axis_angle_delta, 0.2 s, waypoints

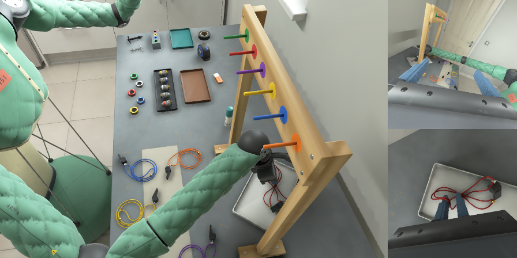R 987 -237 27, 46 -1 -89, -2 -100 0, 18. L 617 191 440, 18 -97 -16, -96 -20 18, 110. Camera 731 -652 833, 0 61 -79, 100 -1 -1

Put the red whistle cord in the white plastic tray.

right position: 0.0 0.0 0.2; rotation: -0.86 -0.44 0.25 0.2
left position: 0.0 0.0 0.0; rotation: 0.59 -0.79 0.16 0.1
